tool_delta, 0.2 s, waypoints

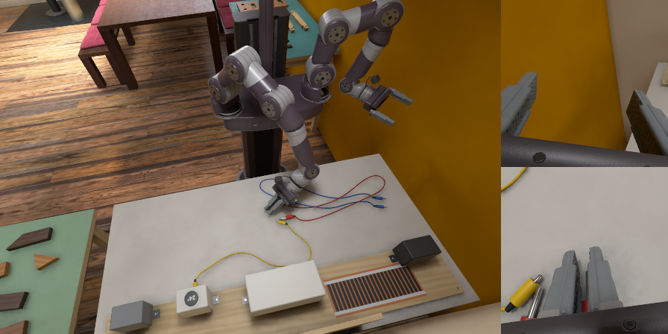R 36 876 453, -65 64 -40, -53 -1 85, 13. L 534 639 727, 68 7 -73, -69 40 -60, 94. Base. Camera 897, -4 79 61, 100 5 0

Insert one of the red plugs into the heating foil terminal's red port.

R501502500500500499514 L500500500 B500501500
